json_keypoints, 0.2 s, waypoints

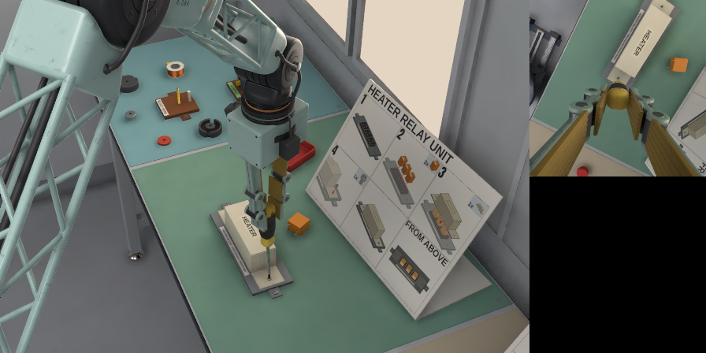R 552 -630 202, 1 0 -100, 40 -92 0, 32. Base. Camera -397 -238 1206, 69 -28 -67, -38 -93 0
{"arm": {"points": [550.9, -630.5, 322.1, 541.4, -606.6, 202.1, 562.0, -654.0, 202.2]}, "base": [0.0, 0.0, 0.000]}

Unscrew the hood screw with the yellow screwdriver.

{"arm": {"points": [550.7, -630.3, 322.1, 542.0, -625.0, 202.1, 559.7, -635.1, 202.1]}}
